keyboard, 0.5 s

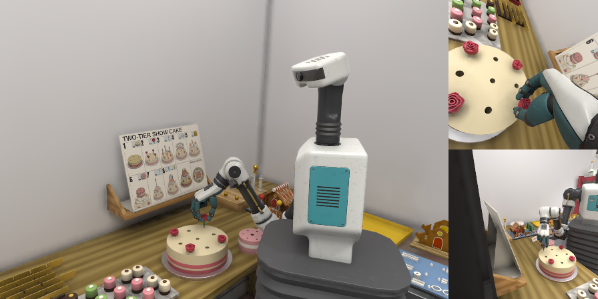R -56 563 1163, -2 100 -1, -98 -2 -17, 16, tips 15 29 124, 23 56 125, 6 65 126, -10 42 57, -22 41 52. Base. Camera 691, 1 25 97, 100 -4 0

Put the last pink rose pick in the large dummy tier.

> s1 x15 ring 0 0 1
